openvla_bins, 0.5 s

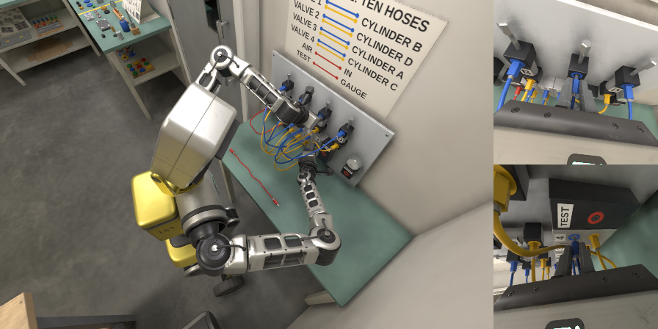R 292 -75 1030, 31 -67 67, 25 74 62, 14. L 272 -183 906, 67 -7 74, 58 67 -46, 15. Base. Camera 986, -5 -53 -84

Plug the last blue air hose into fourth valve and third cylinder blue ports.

135 124 129 128 128 128 1 134 123 131 128 128 128 0 128 128 128
